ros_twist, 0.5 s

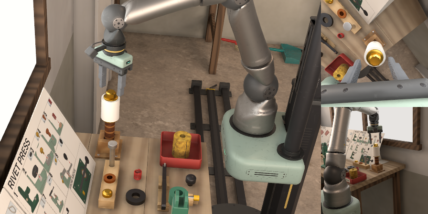R 529 197 235, 1 1 -100, 81 -59 1, 60. Camera 417 1569 1064, -2 -84 -54, -100 -2 8

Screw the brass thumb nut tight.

twist: {linear: {x: -0.043, y: -0.016, z: 0.078}, angular: {x: 0.23, y: -0.55, z: 0.00}}
gripper: {position: 0.060}
